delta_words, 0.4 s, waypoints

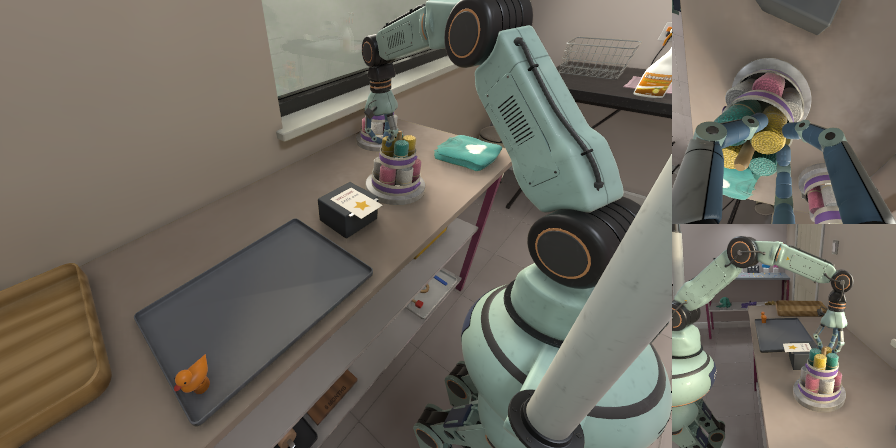R 125 413 900, 7 100 -2, -53 5 85, 26, tips 0 -29 146, 6 3 143, -24 13 146. Base. Camera 595, -3 64 77, 100 5 0

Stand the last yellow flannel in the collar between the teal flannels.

R left 1 down 4 tipaway 0 close 15t500504499i497497498m504496498
